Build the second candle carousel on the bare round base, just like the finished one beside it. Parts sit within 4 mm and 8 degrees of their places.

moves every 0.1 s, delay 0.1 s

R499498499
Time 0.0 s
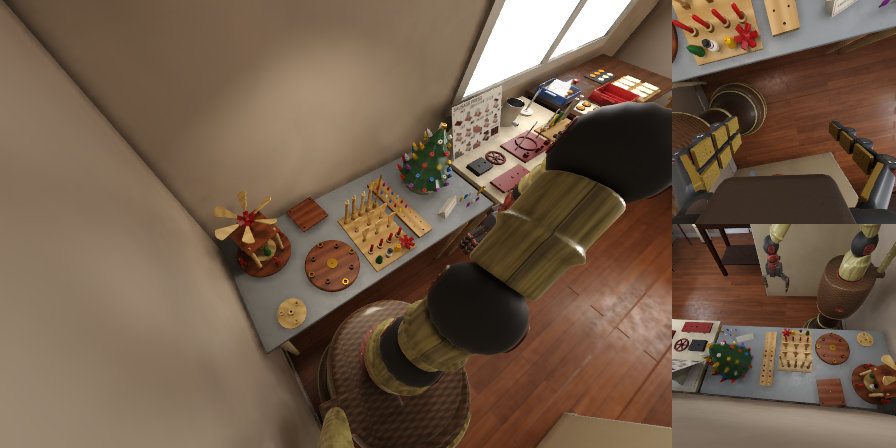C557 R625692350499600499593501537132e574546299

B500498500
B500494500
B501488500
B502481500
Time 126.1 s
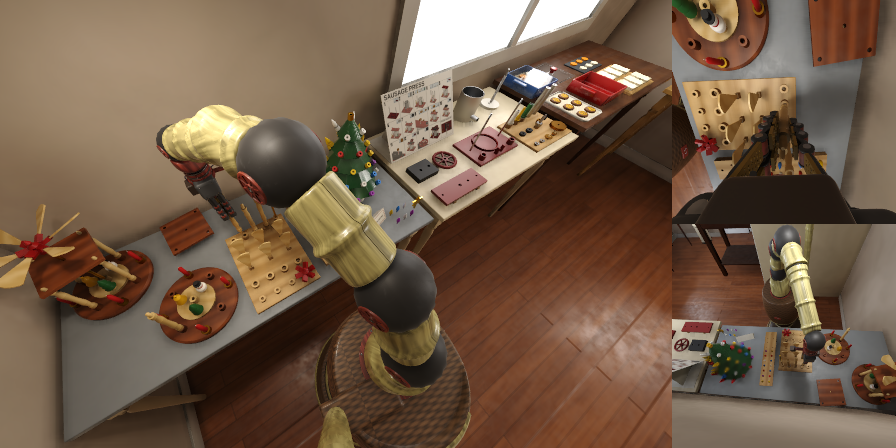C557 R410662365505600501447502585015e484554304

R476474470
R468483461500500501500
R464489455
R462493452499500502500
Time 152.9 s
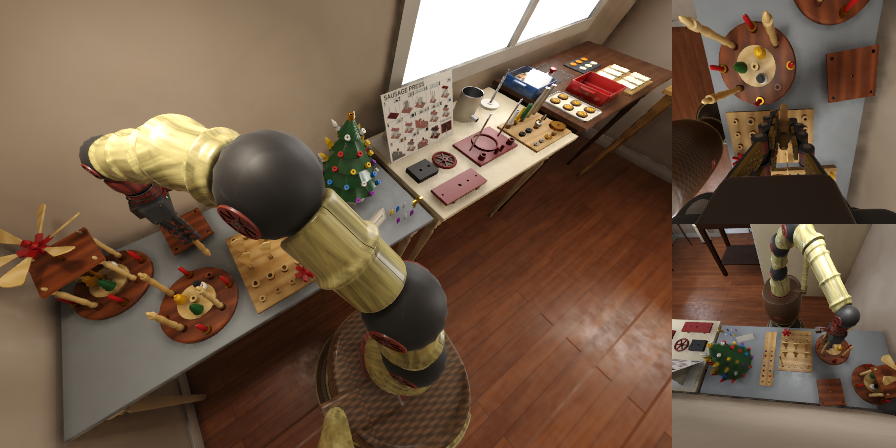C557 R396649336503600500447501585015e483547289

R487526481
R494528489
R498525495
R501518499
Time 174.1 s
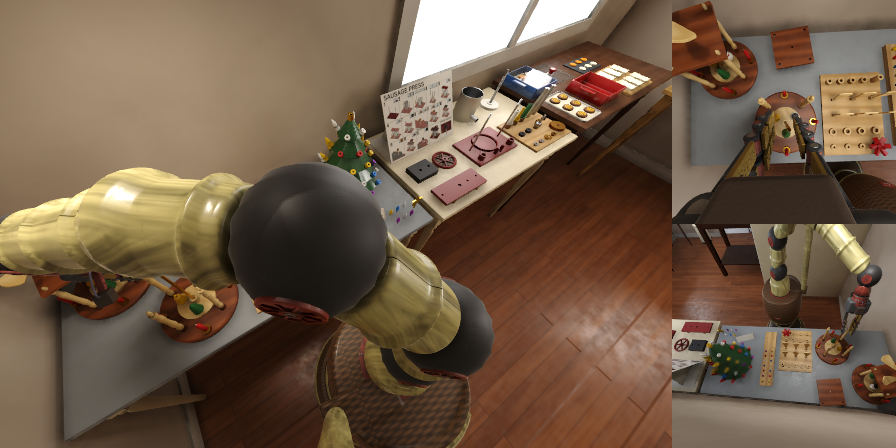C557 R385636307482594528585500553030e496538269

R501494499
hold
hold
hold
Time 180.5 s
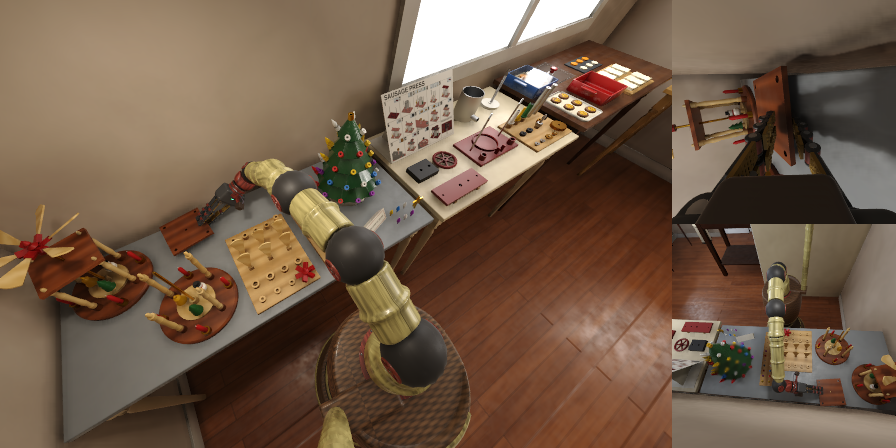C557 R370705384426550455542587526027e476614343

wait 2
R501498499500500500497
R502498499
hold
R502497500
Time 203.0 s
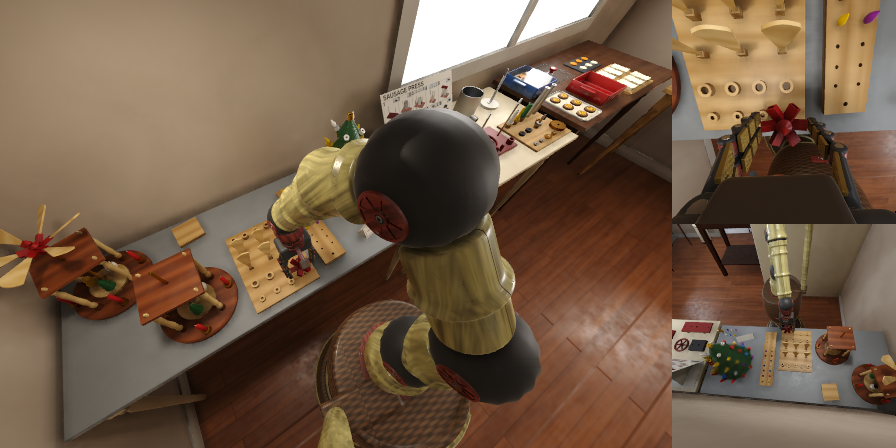C557 R469685329501600500586499551074e517537282

R458458491499507501500
R451462489499508501500
R446464487499509501500
R443463487499510501500
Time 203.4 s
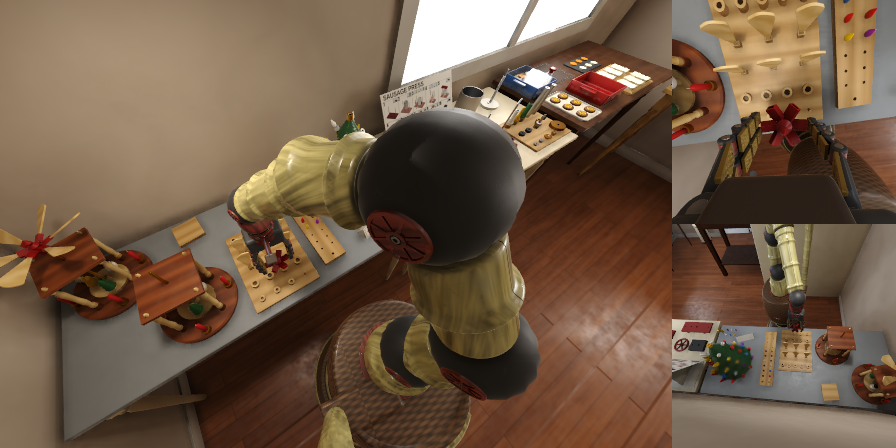C557 R454671326501600500590499544074e517534277

R443462486499510501500
R442462486499509501500
R442463486500509501500
R443463487500510501500
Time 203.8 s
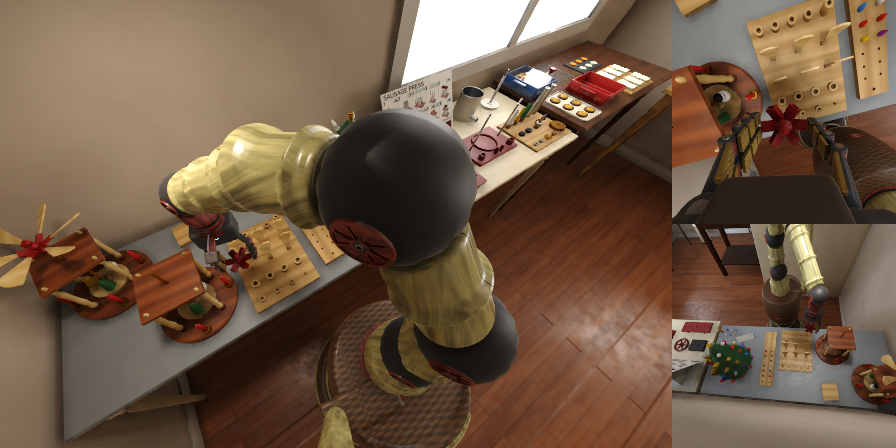C557 R428654320501600499595499530074e510534277

R444464487499510502500
R445464487499509502500
R446465487500509501500
R448467488500509501500
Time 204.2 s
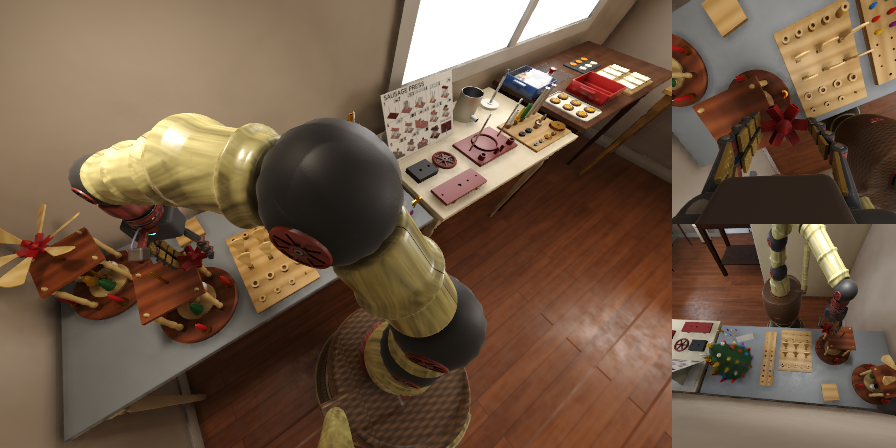C557 R405640315501600499599499517074e499536278

R454474489500508501500
R462482491499506501500
R474490493500504501500
R484496496500503501500
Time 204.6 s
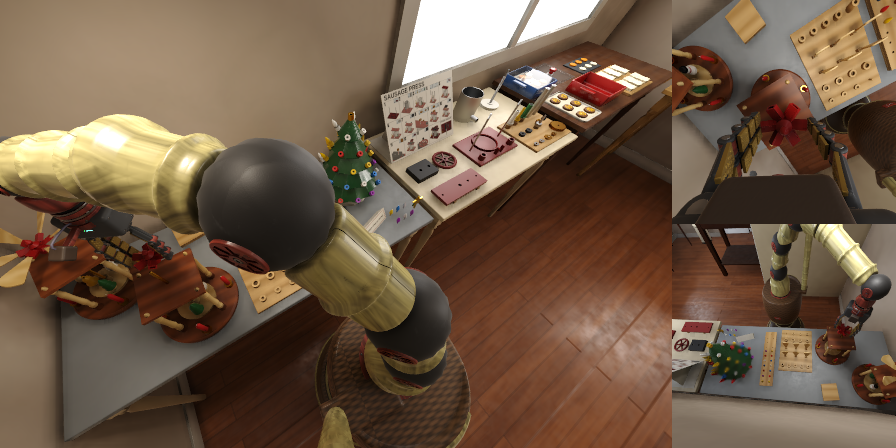C557 R387631311501600499600499506074e487541279

R493500498
R499502499
hold
hold
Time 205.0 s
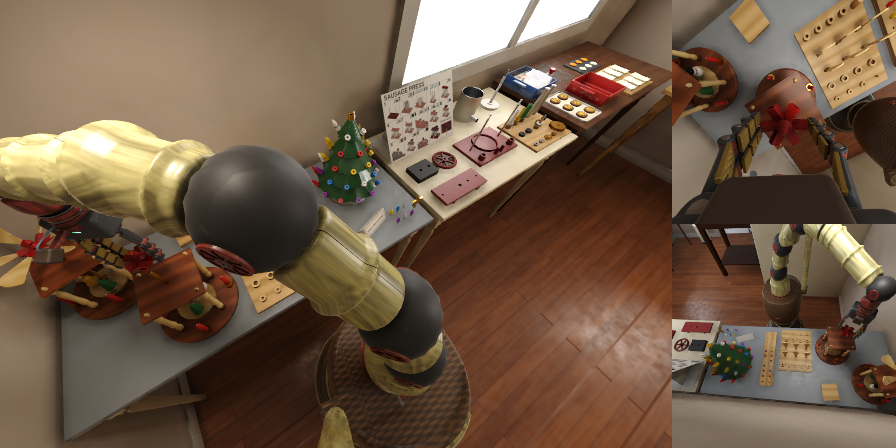C557 R384632311500600499600500504074e483543279

hold
R501499499
hold
hold
hold
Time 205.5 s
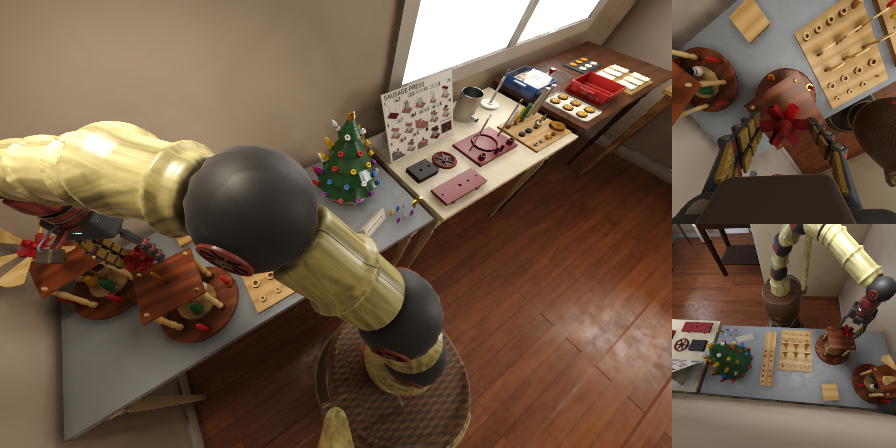C557 R384632311500600499600500504074e483543279

hold
R502499498
R503500495
R503500494500501500500
R503500494
R503500494
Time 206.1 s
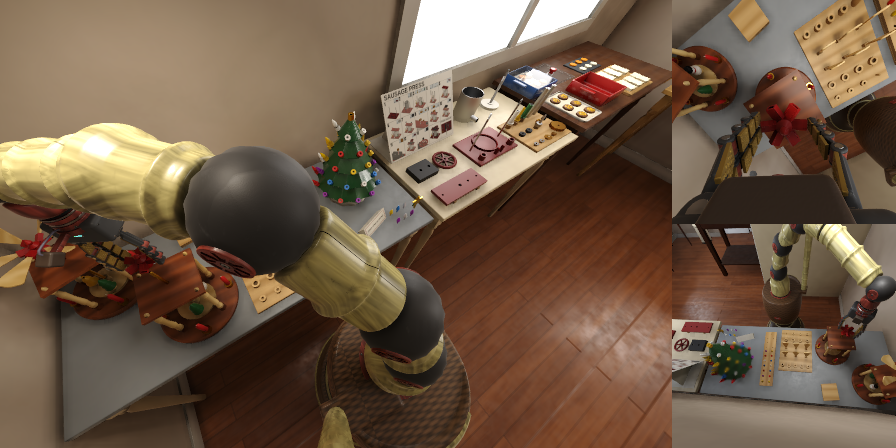C557 R384633309500600499600500504074e483542279

R503501494
R502501494
R502501494
R503500494
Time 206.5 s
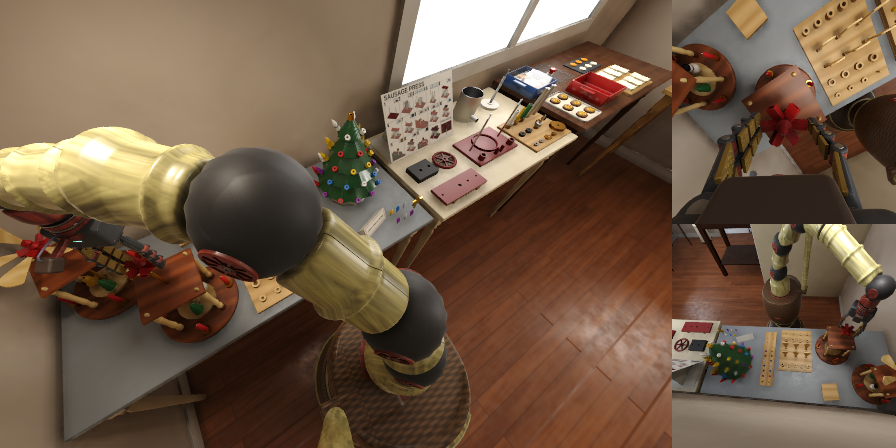C557 R385633307500600499600500504074e484542278

R503500494500501501500
R503501496
R502502498
R501503500
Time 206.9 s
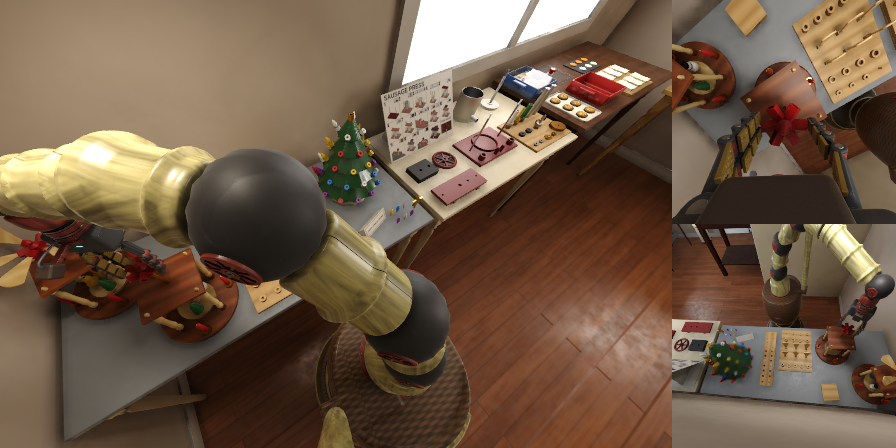C557 R385635305500600499600500503074e485541277

R501503500
R501503499
R502503499500500500500
R502504499
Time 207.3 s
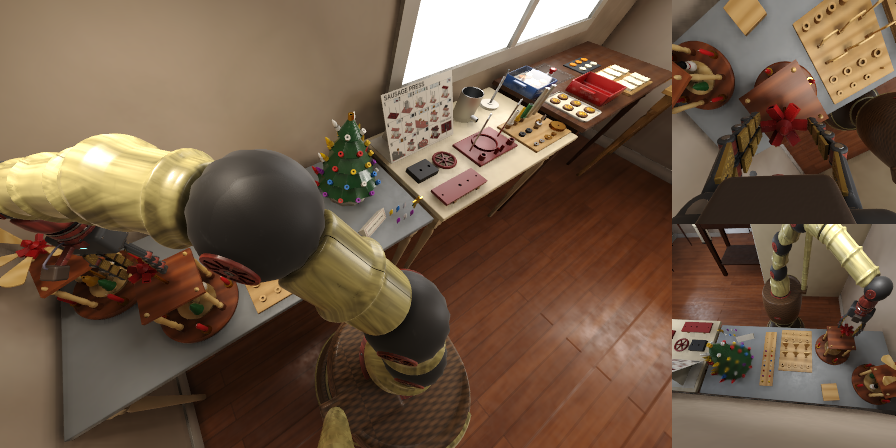C557 R385637305500600499600500503074e484542277

R502504500
R502504500
R502504499
R501504499
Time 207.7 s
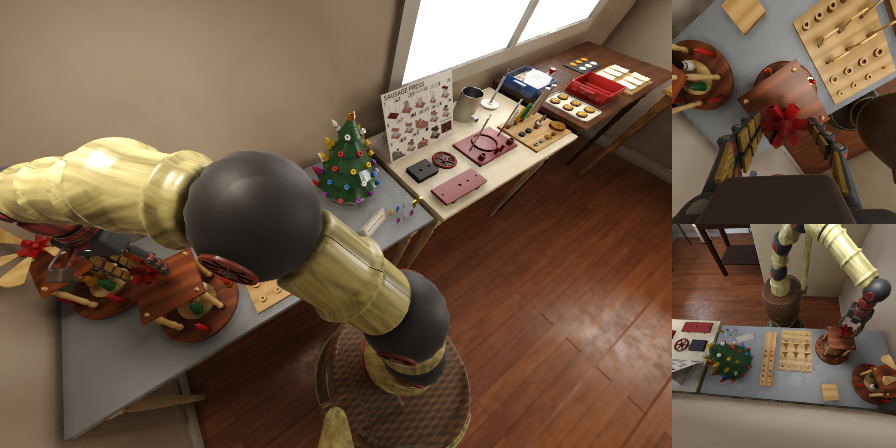C557 R385639305500600499600500503074e484542277

R501504499
hold
R502498499
hold
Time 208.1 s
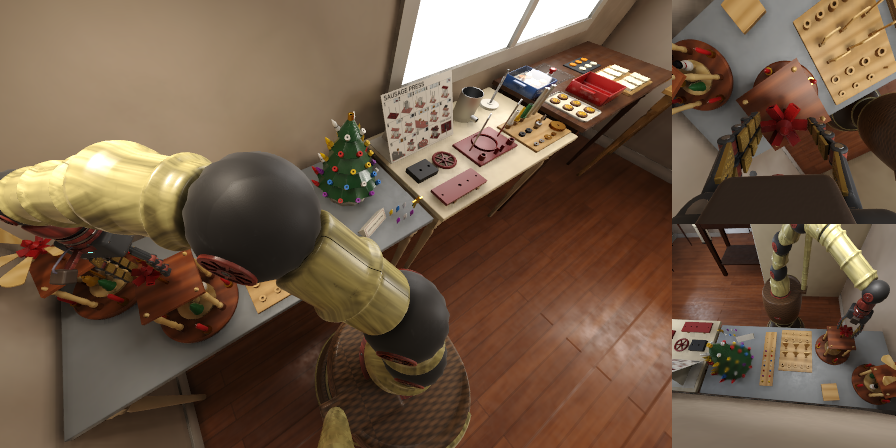C557 R385640305500600499600500503074e483543277

R501498500
hold
hold
hold
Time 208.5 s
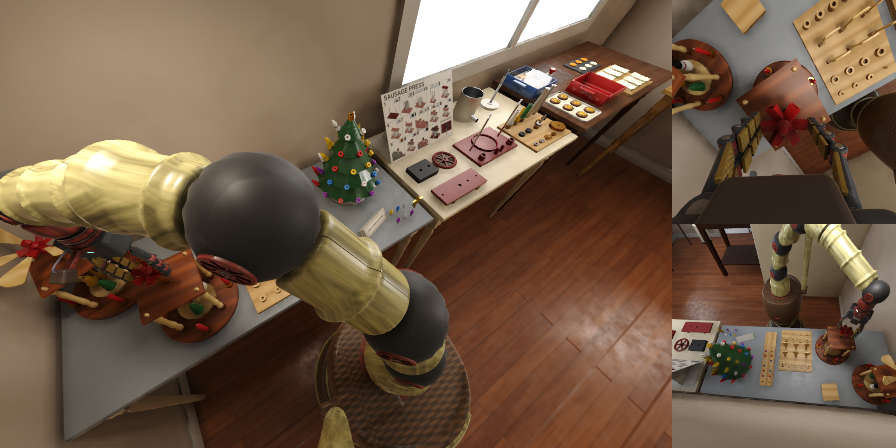C557 R385640305500600499600500503074e483543277

R502498499500500500516
hold
hold
hold
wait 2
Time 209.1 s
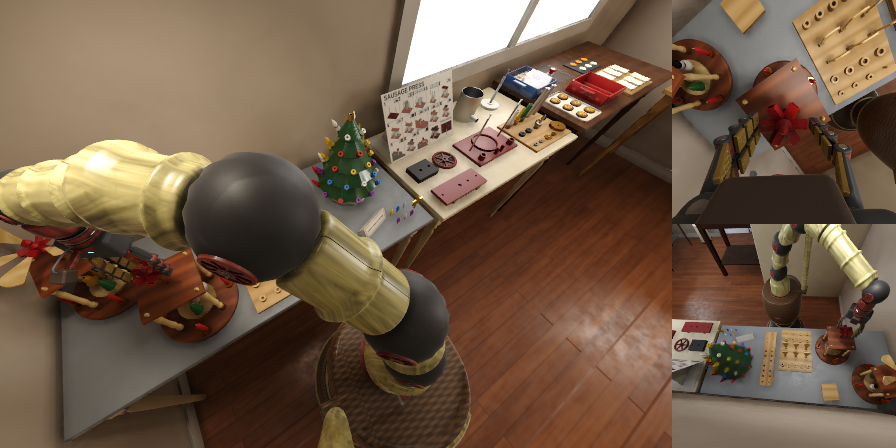C557 R385640305500600499600500503080e484543277

hold
hold
hold
hold
R501495499
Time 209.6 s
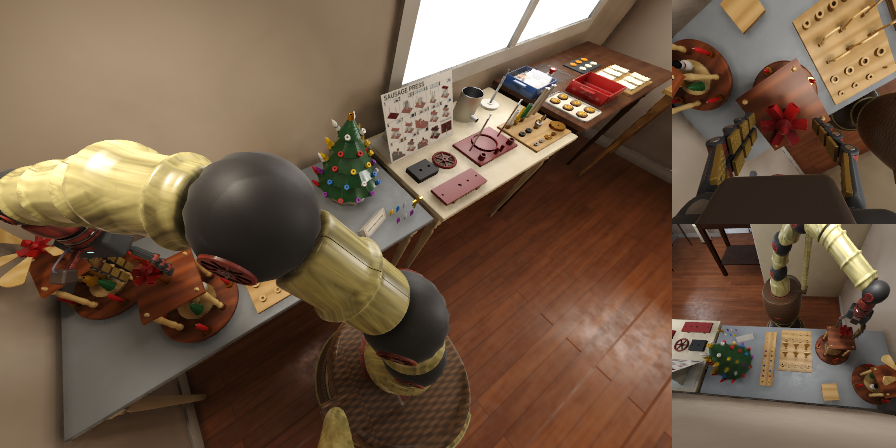C557 R385640305500600499600500503090e483543277

R501491499
R502483500
R502476500
R502468500
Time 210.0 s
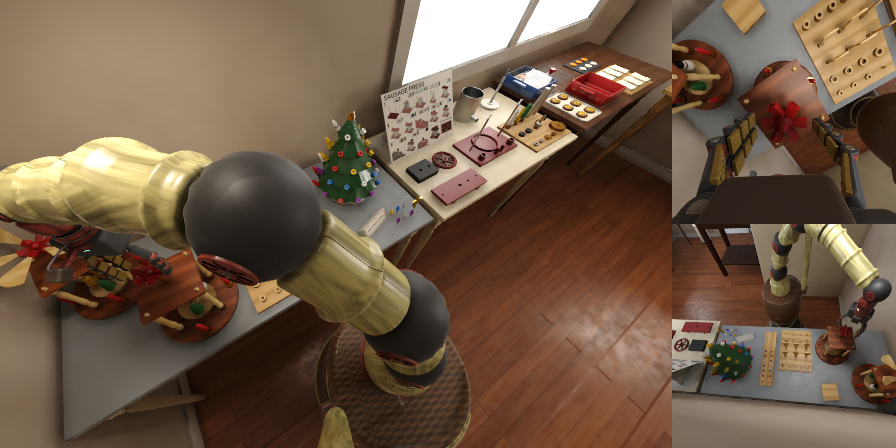C557 R385637305500600499600500503090e484542277

R502464501500502500500
R503470506500506500500
R503480512500510500500
R504496518500515499500
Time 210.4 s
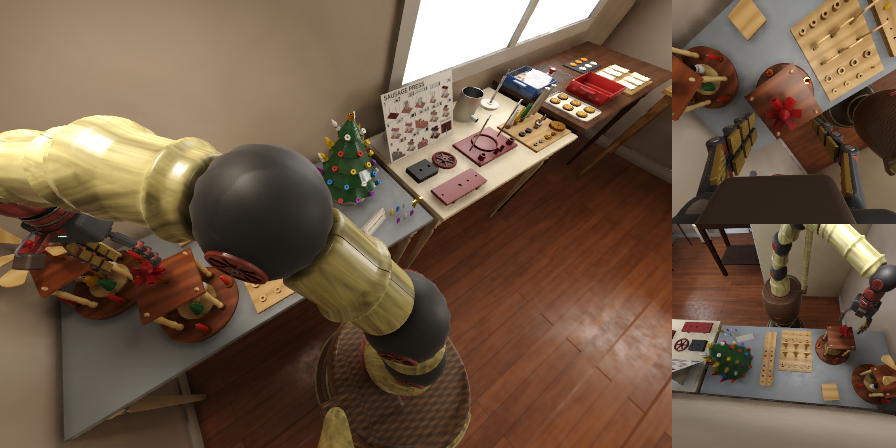C557 R386626306500600499600500501090e486540277

R505509523500519499500
R506524529500524500500
R507534533501528500500
R508538533501528500500
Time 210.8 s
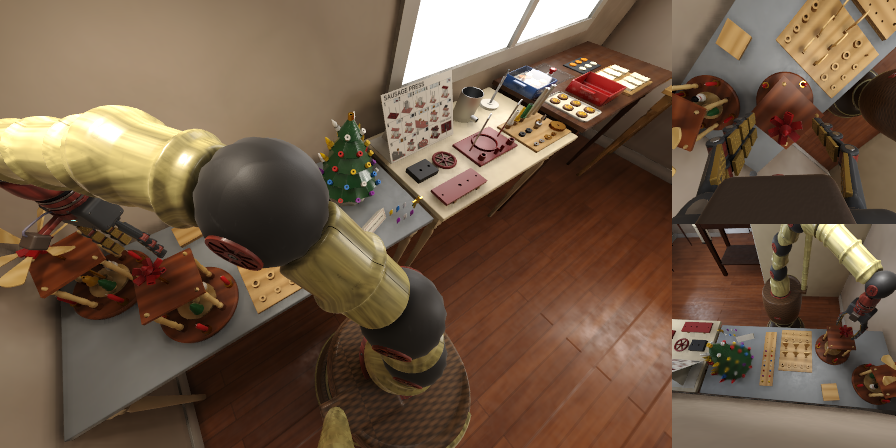C557 R387628316500600499596500474090e485542281

R507535531501526500500
R506528525501522500500
R505522519501517500500
R503513512500511500500
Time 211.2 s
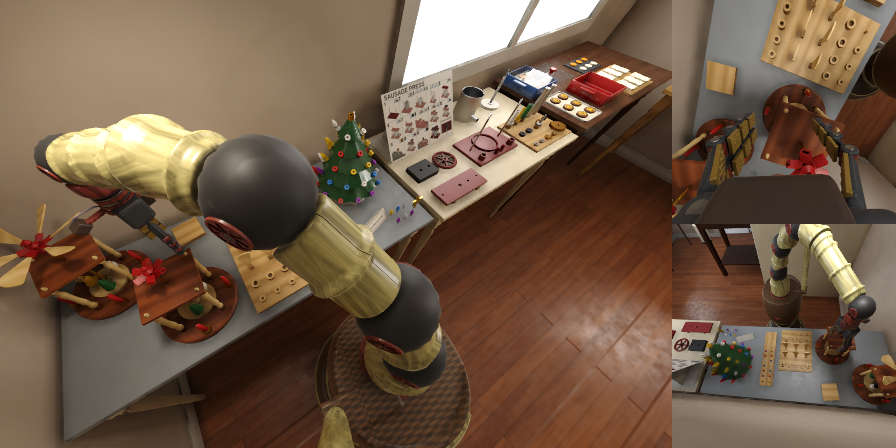C557 R389643328501600500580499440090e482546286

R502507507500506501500
hold
R502499500501501500500
hold
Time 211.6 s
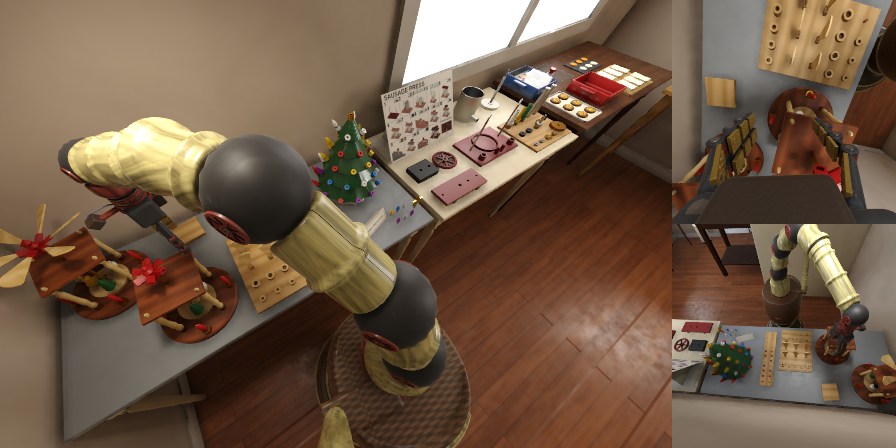C557 R390647332501600499573499432090e481547288

hold
hold
B495492500
B487480499
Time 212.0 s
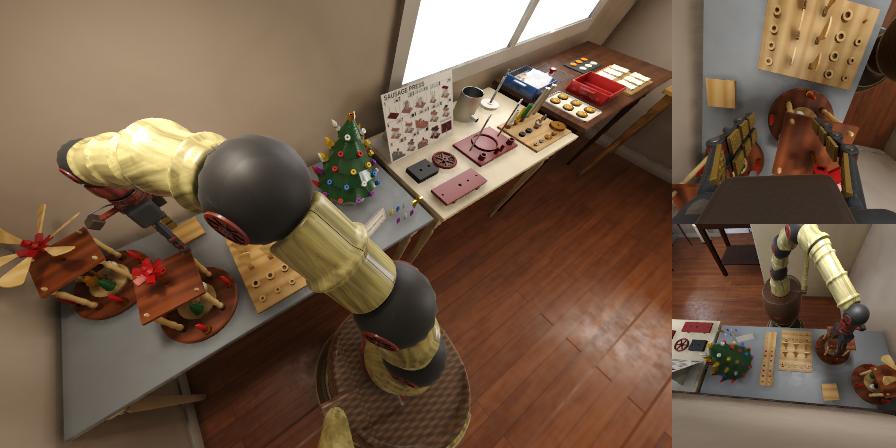C557 R390647332501600500573499431090e481547288

B478466498
B472458497
B469453497
B471455497
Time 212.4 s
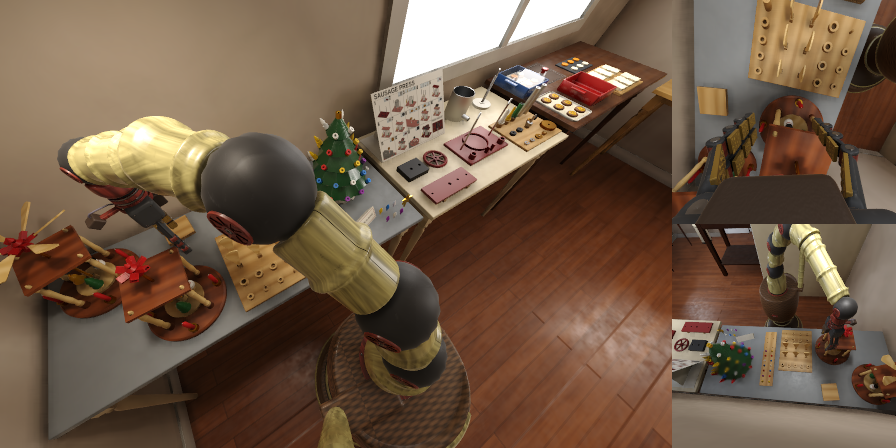C557 R391647331501600500573499432090e483546288

B476463498
B484475499
hold
hold
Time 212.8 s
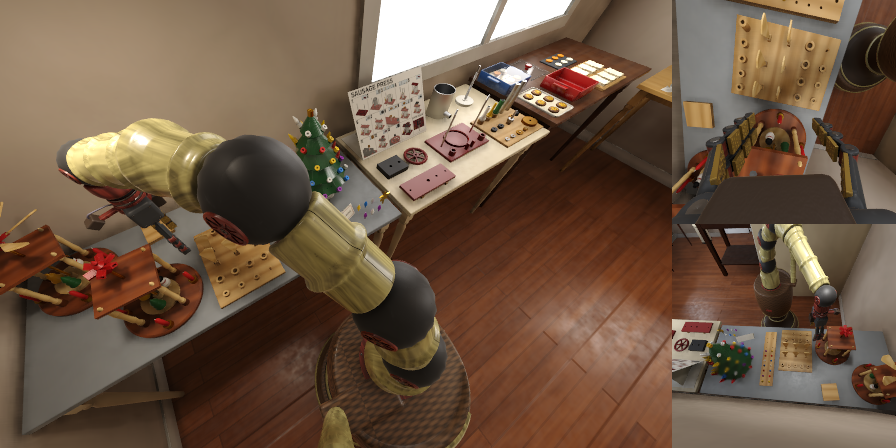C557 R388647332501600500573500432090e478548289

hold
hold
hold
hold
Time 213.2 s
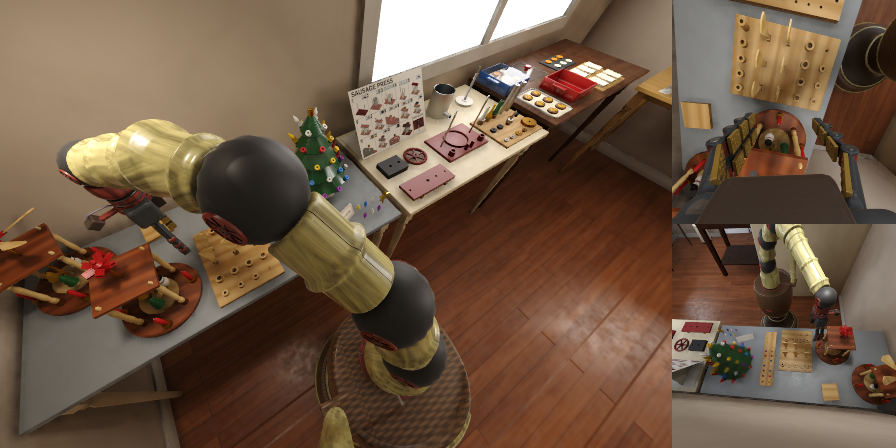C557 R390648332502600500573499432090e481547288

hold
hold
R501501501500501500500
R502504502500502500460
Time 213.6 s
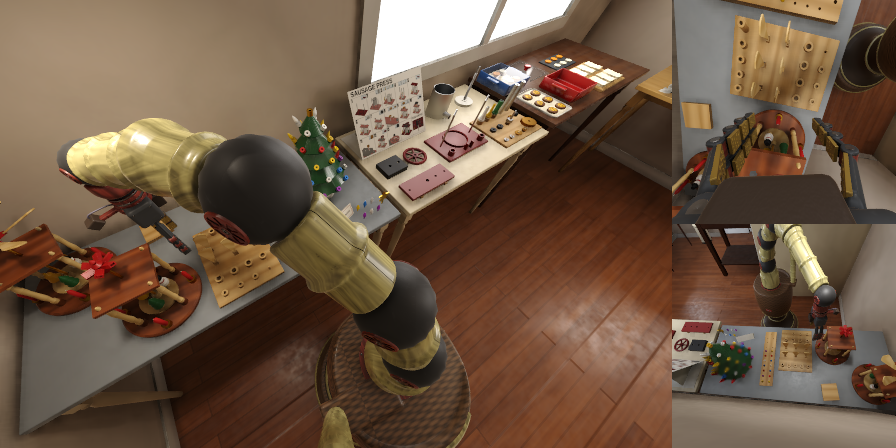C557 R390647332501600500573499432090e481547288

R503512504500505500460
R503520507500507500460
R503529511500510500500
R503535513500511500500
